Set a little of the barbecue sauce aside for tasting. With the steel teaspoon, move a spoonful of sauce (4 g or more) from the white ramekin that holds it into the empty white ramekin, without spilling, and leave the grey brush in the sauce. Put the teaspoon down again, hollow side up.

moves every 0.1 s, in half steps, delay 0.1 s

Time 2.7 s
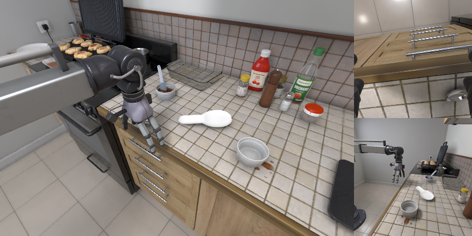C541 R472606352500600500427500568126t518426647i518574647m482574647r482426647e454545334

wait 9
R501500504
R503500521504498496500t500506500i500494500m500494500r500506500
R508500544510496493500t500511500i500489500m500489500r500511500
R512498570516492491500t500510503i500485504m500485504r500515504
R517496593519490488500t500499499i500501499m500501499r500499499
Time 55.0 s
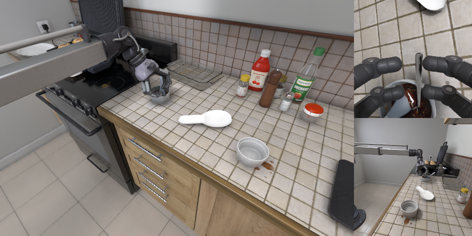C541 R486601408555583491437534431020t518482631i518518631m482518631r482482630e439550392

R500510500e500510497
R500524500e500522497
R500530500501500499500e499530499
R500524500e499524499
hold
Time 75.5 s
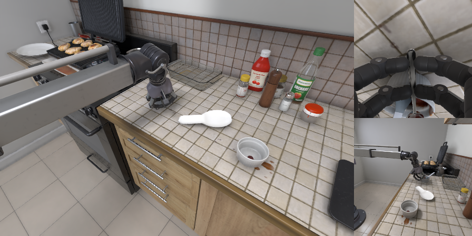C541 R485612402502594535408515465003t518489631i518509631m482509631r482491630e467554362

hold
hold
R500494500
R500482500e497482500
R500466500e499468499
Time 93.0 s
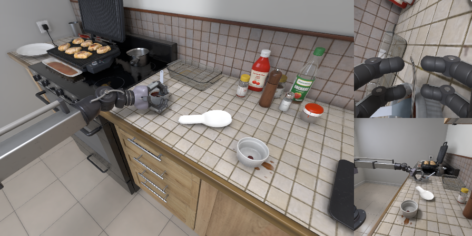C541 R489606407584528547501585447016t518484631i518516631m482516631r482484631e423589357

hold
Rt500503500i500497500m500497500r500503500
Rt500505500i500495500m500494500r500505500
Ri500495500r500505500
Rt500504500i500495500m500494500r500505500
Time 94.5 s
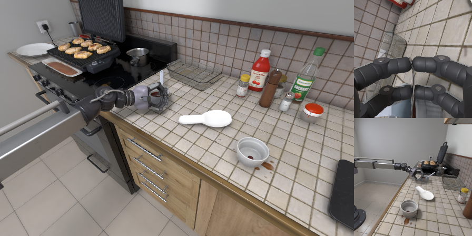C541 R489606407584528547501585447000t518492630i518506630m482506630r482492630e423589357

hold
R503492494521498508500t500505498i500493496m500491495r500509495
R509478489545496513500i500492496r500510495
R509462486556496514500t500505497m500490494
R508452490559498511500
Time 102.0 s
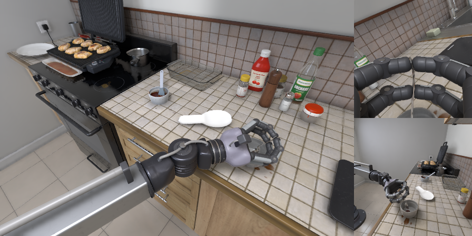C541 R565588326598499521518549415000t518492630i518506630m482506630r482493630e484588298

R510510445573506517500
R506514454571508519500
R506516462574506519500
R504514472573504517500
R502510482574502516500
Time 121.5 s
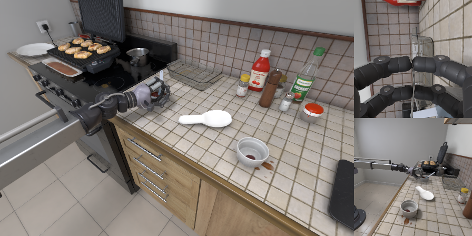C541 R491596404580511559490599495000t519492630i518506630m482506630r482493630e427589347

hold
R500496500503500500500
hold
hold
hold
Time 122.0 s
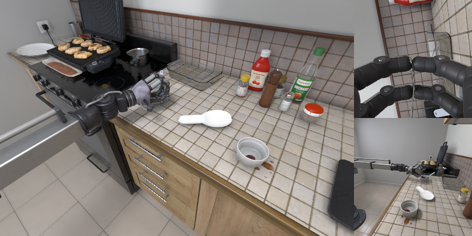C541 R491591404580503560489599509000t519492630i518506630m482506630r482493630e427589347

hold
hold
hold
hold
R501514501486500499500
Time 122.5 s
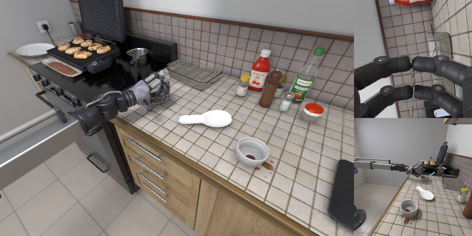C541 R491591404580503560490599509000t519492630i518506630m482506630r482493630e427589347

R501530501472498499500
R498540504462498497500
R496544504455498495500
R495542507452500492500t499505496i500491494
R494534508454500488500
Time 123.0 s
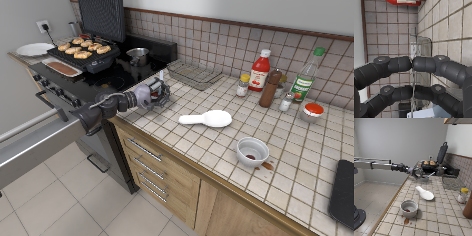C541 R490599404580516558493598483000t519492630i518506630m482506630r482493630e427589349

R494522508457500485500
R494514508464502487500
R495510507476502492500
R496508504487502498500
R499506501493502501500i500492495
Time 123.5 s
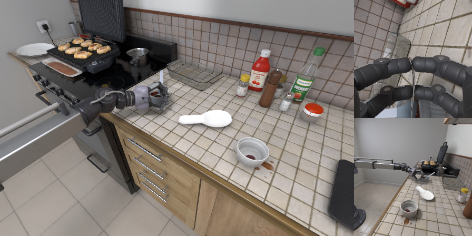C541 R489605406583526549503586450000t518492629i518506629m482506630r482493630e424589355

hold
R500500500
hold
hold
hold
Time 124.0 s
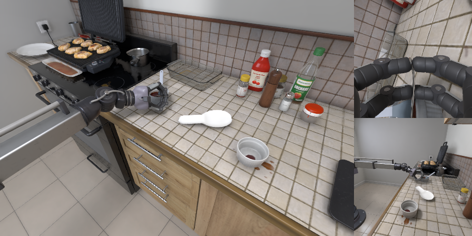C541 R489606406583528548502585447000t518492629i518506629m482506630r482493630e424589356

hold
hold
R501500501496502498500
R501498501494502497500
R501498501
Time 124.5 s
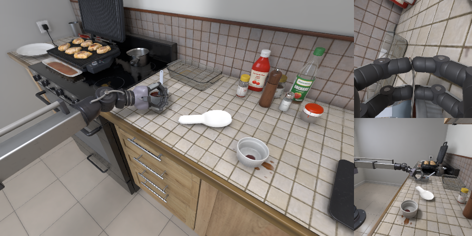C541 R489606407584528547502584446000t518492629i518506629m482506630r482493630e424589357

R501500501496500498500
R501500501
hold
Rt500504498i500492496m500492496r500510494
hold
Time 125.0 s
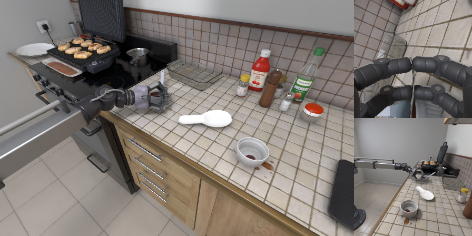C541 R489606407584527546504583444000t518493629i518506629m482506630r482492630e423589358

hold
R501498499506500503500
R508498488537502520500
R514492479568502538500
R512480484579498542500
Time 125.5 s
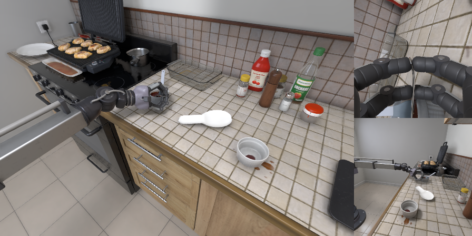C541 R490606406583527549498589454000t518492630i518506630m482506630r482493630e425589355

R507466496574496533500
R503458500553500514500
R500454500534504499500
R497460500522506491500
R497468500512506489500
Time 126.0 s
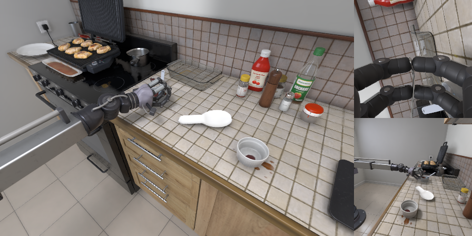C541 R491595404578511561479597510000t518492630i518506630m482506630r482493630e428589347

R499480499
hold
hold
hold
hold
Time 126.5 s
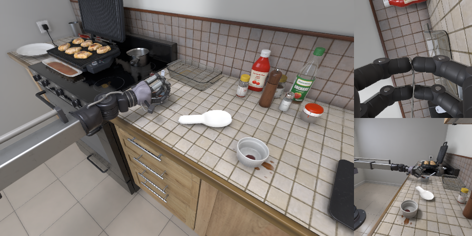C541 R491592404580505560483598514000t518492630i518506630m482506630r482493630e427589347

hold
R500500500501500501500
hold
hold
hold
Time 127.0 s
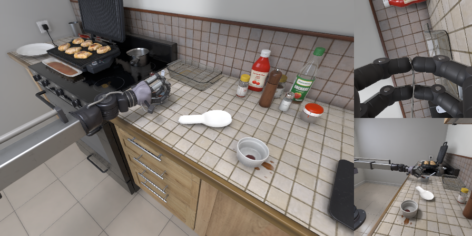C541 R491592404580505560483597515000t518492630i518506630m482506630r482493630e427589347

R514500482500502500500
R531500460500506500500
R551500437499510501500
R564502419499512501500
R569502412500512500500
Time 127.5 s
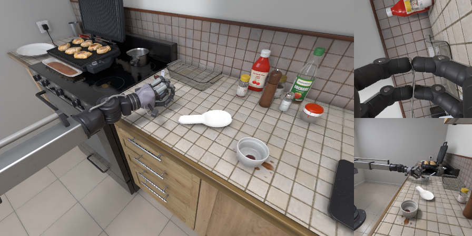C541 R499592394583506556483597515000t518492630i518506630m482506630r482493630e434588338

R570502411499512499500
R569502415497512500500
R570500414499514501500
R570500414500514500500
R569500415500512500500
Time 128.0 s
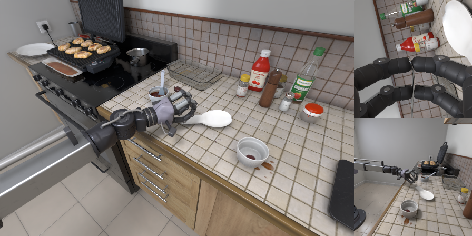C541 R517593372588506547485598516000t518492630i518506630m482506630r482493630e445589325

R568500414499512501500
R569500412499514501500
R570500414499514499500
R567502417499514499500
R567502417497514500500
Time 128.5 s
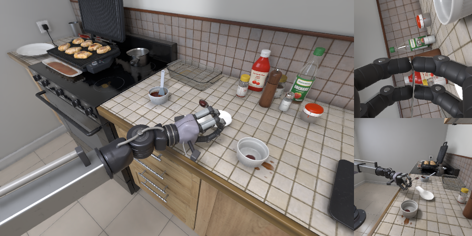C541 R536593348593506536487598517000t518492630i518506630m482506630r482493630e459589310

R567500417497512500500
R570498414497512500500
R570498414493514498500
R567498417486514497500
R562498422475512493500
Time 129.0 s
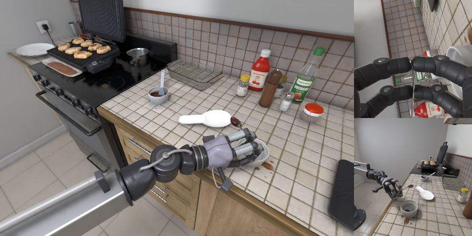C541 R555593324597506524490598514000t518492630i518506630m482506630r482493630e475589296

R548496443455508490500
R527494473438504486500
R508490500429502484500
R499486520424500482500
R494484535426496481500
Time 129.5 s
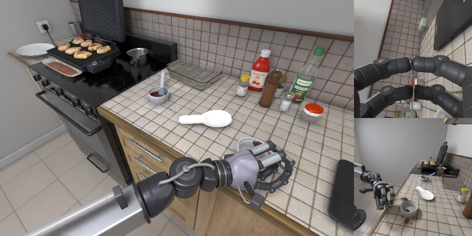C541 R566591312599504516501595469000t518492630i518506630m482506630r482493630e483589290

R494484544426494481500
R491488552426492481500
R490494558429492484500
R491498549443494488500
R494500538457496491500
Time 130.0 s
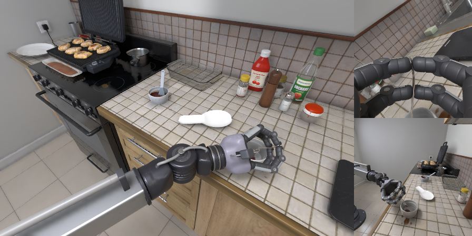C541 R563588326598499521519546413000t518492630i518506630m482506630r482493630e482589300

R496500520478498496500
R500500506494500500500
hold
hold
hold
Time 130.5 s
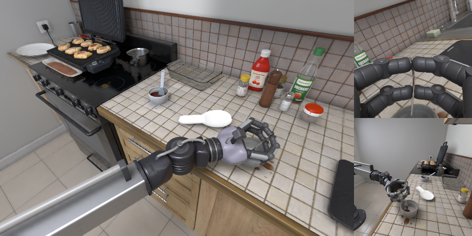C541 R563588330598499522521533408000t518492630i518506630m482506630r482493630e482589302

hold
hold
hold
hold
hold
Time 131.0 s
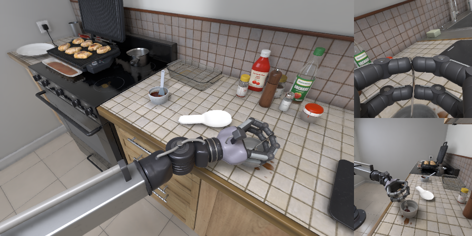C541 R563588330598499522521533408000t518492630i518506630m482506630r482493630e482589302

hold
hold
hold
R502500485514502503500
R506498468534502507500
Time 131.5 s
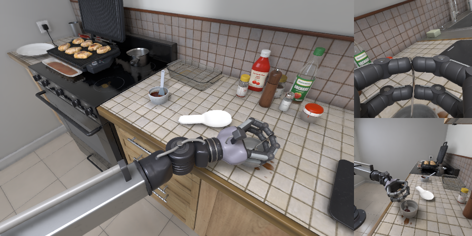C541 R563588330598499522521533408000t518492630i518506630m482506630r482493630e482589302

R508498452553504511500
R508502444569506516500
R508508447574508519500
R508514452576508520500
R506514462576506520500
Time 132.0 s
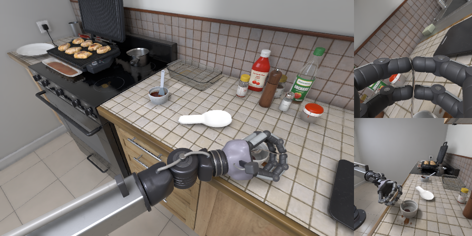C541 R565589316599501516509581442000t518492630i518506630m482506630r482493630e483589292

R504512472576504518500
R504508483576502518500
R499506496573500515500
R479504525557496512500
R455502555538492509500
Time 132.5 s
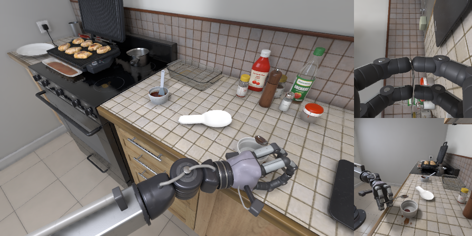C541 R565592311598505517494600507000t518492630i518506630m482506630r482493630e482589289

R440500577521488505500
R433500583507486502500
R430500589501486501500
R428500587500486500500
R428500590499486501500
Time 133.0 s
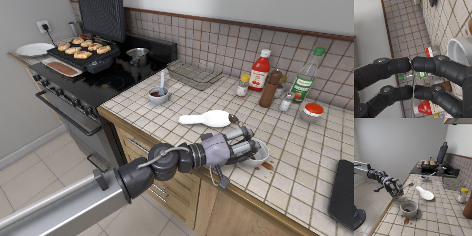C541 R550592331596505528489597520000t518492630i518506630m482506630r482493630e470589299

R430500589499486501500t501505497i499493496m499491495r499510494
R430502589500486500500
R430502589500486500500
R428502590499486501500
R428502590499486501500
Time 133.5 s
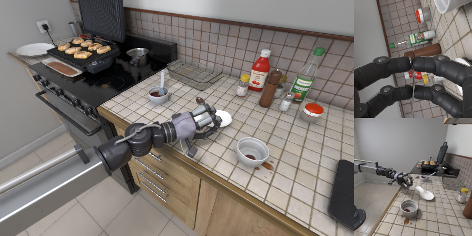C541 R530592356592506540486597518000t519492630i518506630m482506630r482493630e455589315

R428502590499484501500
R428504590499484499500
R427504592497486500500
R430504589496486501500
R432506586490486498500
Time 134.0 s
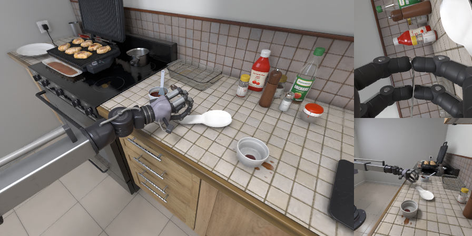C541 R510593381585507551484598514000t519492630i518506630m482506630r482493630e441589331

R431510585483486494500
R440516574475488490500
R452522560465490489500
R467534541457494488500
R484540520452498489500
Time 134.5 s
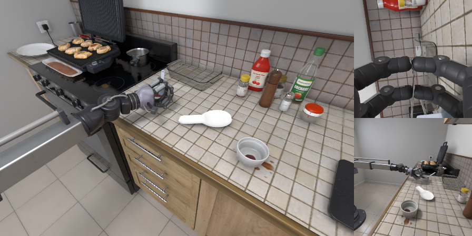C541 R493597402580513559489599493000t519492630i518506630m482506630r482493630e429588346

R492528510455498487500
R495514507461498481500
R497504506470498482500
R497498506479498486500
R498498504489498491500
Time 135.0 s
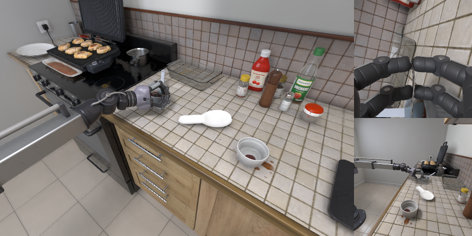C541 R490603406582523552504589454000t519492630i518506630m482506630r482493630e425588354

R499500501497500497500
R500500500
hold
hold
hold
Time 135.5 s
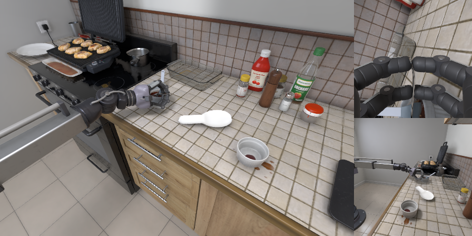C541 R490602406582523552506587452000t519492630i518506630m482506630r482493630e425588354

hold
hold
R497508500494502500500
R496514501490506501500
R496514504490506501500
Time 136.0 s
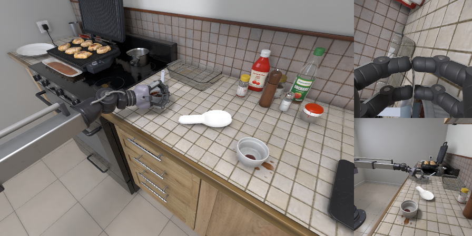C541 R490603406583524551506587450000t519492630i518506630m482506630r482493630e425588354

R497510503493504501500
R497508500496502501500
R499506499496502501500
R500502500
hold
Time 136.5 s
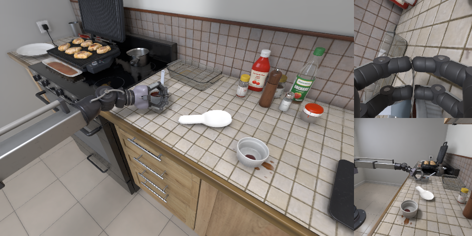C541 R489606407584528546503583444000t519492630i518506630m482506630r482493630e423588357

hold
hold
hold
hold
hold
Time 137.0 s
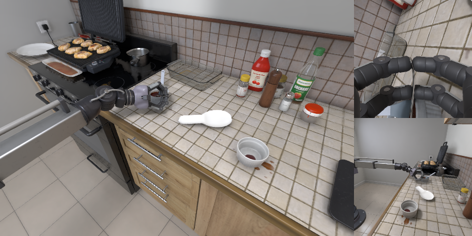C541 R489606407584528546503583444000t519492630i518506630m482506630r482493630e423588358

R501500499506500503500
R508498488537500520500
R512492478569502537500
R511478482579498539500
R504466496572496532500
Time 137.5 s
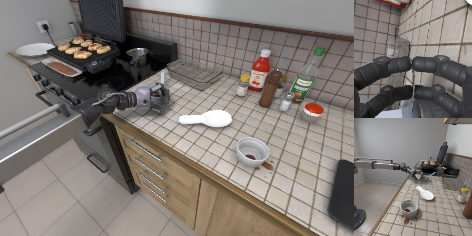C541 R490605404581527553489594469000t519492630i518506630m482506630r482493630e427588351

R504458499555500515500
R500456500534504499500
R497460500520506490500
R499468499512506489500
R499482499507504493500
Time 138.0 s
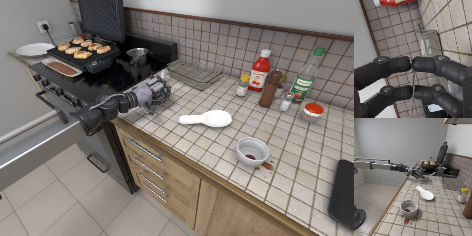C541 R491594404579509561480597512000t519492630i518506630m482506630r482493630e428588346

hold
hold
hold
hold
hold
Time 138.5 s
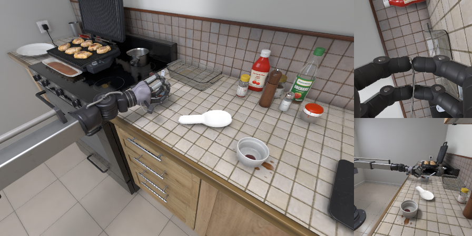C541 R491592404580505560482597515000t519492630i518506630m482506630r482493630e427588346

hold
hold
R515500484500502500500
R531500460500506500500
R551502437500508500500
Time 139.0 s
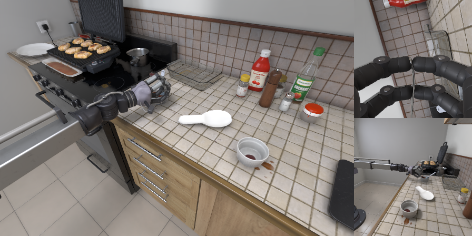C541 R493592401580505559483597515000t519492630i518506630m482506630r482493630e429588344

R566502421499510499500
R572502413499512499500
R570502414500514500500
R570502414500514500500
R572500413499514499500
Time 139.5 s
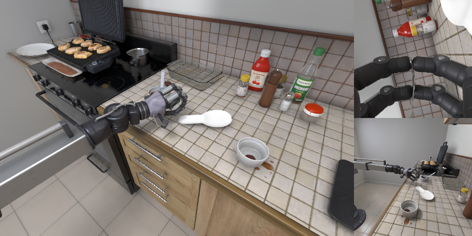C541 R509592381586506551484597516000t519492630i518506630m482506630r482493630e440588331

R569500412499514499500
R569500415499512499500
R570500414499512499500
R569500415499514499500
R569500415500514500500
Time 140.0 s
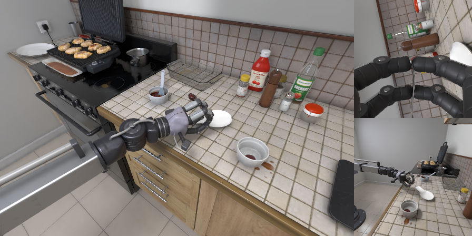C541 R528592357591506541487598516000t519492630i518506630m482506630r482493630e454588316

R570502417500514500500
R570500417499514499500t499504498i501492496m501491495r501510493
R567500417497512497500
R567500417496512498500
R569500415494514500500
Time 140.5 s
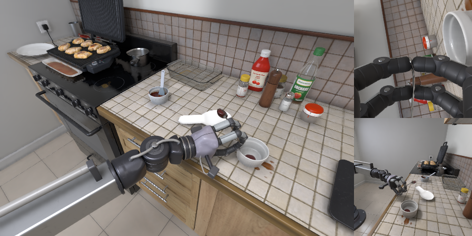C541 R549592331596505528490598516000t518492630i518506630m482506630r482493629e472589298

R569498415486514497500
R563498424475512493500
R546496444455510490500
R527494473438506486500
R508490500430502483500
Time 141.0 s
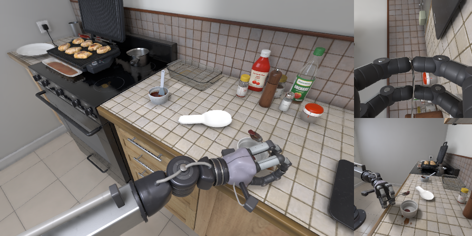C541 R565592313598505517496600496000t518492630i518506630m482506630r482493629e483588289

R500488521426498481500
R496486537424496480500t500505497i501492495m501491495r501510494
R492486545426494478500
R489490550426494481500
R489494556427494483500
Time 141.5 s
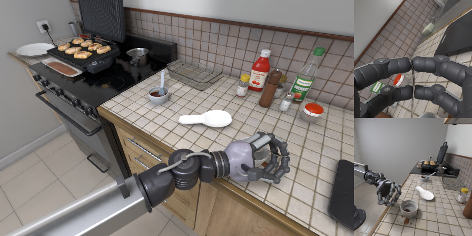C541 R565588319598499518513573433000t518492630i518506630m482506630r482493629e483589295

R492496551440496487500
R494500535458496492500
R496500520478498496500
hold
hold
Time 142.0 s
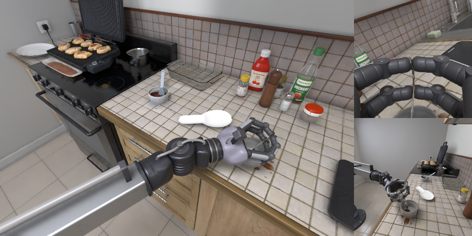C541 R563588330598498522521533408000t518492630i518506630m482506630r482493629e482589302

hold
hold
hold
Ri501492495m501491495r501509495
hold
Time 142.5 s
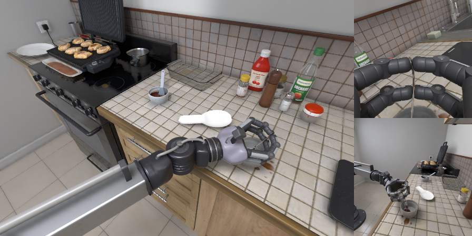C541 R563588330598498522521533408000t518492630i518506630m482506630r482493629e482589303

hold
hold
hold
hold
hold
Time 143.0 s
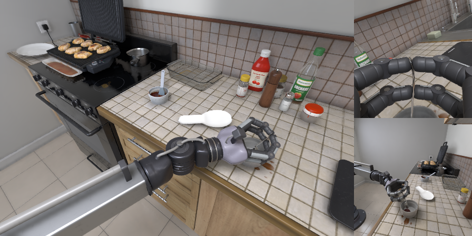C541 R563588330598498522521533408000t518492630i518506630m482506630r482493630e482589303

hold
hold
hold
hold
R500498500
